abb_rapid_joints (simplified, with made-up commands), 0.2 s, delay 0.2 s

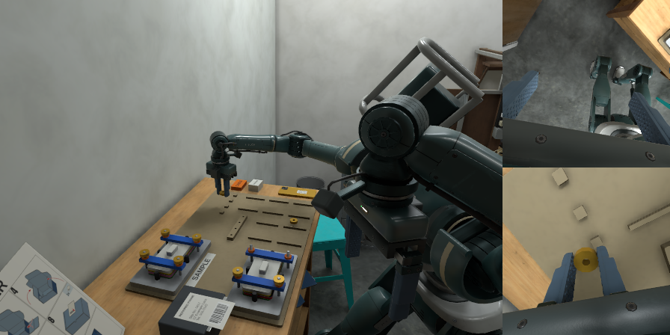R joints 76 71 -67 75 -98 99 -43, 465 -526 69, -1 -2 -100, -72 70 -1, 27. L joints 152 60 -111 104 -52 115 -133, 331 301 335, 0 0 -100, 0 -100 0, 110. Torso joints 303. Base. Camera 549 628 649, -16 -91 -39, -98 18 -3
T_ROB_R: MoveAbsJ [76.0,70.6,-66.8,74.5,-98.3,98.9,-43.4], v10, fine, tool0;
T_ROB_R: g_MoveTo 26.5;
T_ROB_L: MoveAbsJ [151.7,59.6,-110.7,104.0,-51.7,114.7,-132.6], v10, fine, tool0;
T_ROB_L: g_MoveTo 110.0;
Set_torso [302.5];
Set_base [0.0,0.0,0.0];

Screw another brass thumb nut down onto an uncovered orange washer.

T_ROB_R: MoveAbsJ [76.8,69.5,-65.6,89.9,-95.0,102.8,-71.0], v400, fine, tool0;
T_ROB_R: g_MoveTo 23.8;
Set_base [-0.1,0.0,0.0];
